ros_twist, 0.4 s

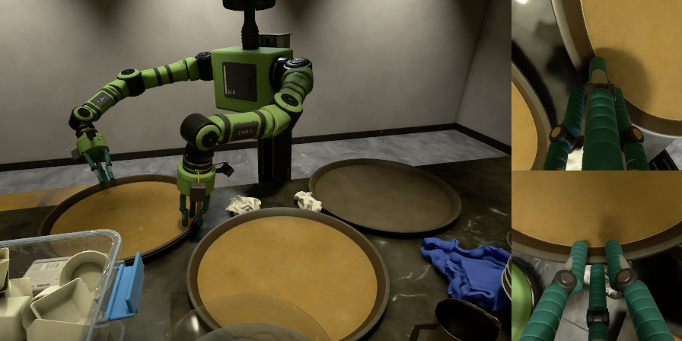R 639 -127 886, 24 74 -63, 92 3 39, 20. L 641 245 887, 6 -20 -98, 30 -93 21, 28. Camera 1061 746 1333, -72 -53 -45, -58 82 -3

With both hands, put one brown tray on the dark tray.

right_twist: {linear: {x: 0.001, y: -0.001, z: 0.000}, angular: {x: 0.00, y: 0.00, z: 0.00}}
right_gripper: {position: 0.000}
left_twist: {linear: {x: 0.000, y: 0.000, z: 0.000}, angular: {x: 0.00, y: 0.00, z: 0.00}}
left_gripper: {position: 0.000}
